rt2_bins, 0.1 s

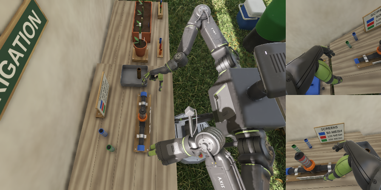R 441 -155 215, 27 64 -72, 92 -39 -1, 90, tips 15 -6 124, 24 99 126, 6 99 125, -10 40 66, -22 39 60. L 418 216 364, 0 0 -100, -99 -17 0, 75, tips 15 -2 124, 24 -92 126, 6 -92 126, -10 -40 66, -21 -39 59. Base. Camera 504 276 983, -1 -44 -90, -100 1 1

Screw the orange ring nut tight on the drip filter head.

0 129 128 128 128 128 129 16 128 128 128 128 128 128 128 128 128 128 128 128 128 128 128 128 128 128 128 128 128 55 128 128 128 128 128 128 128 128 128 128 128 128 128 128 128 128 128 128
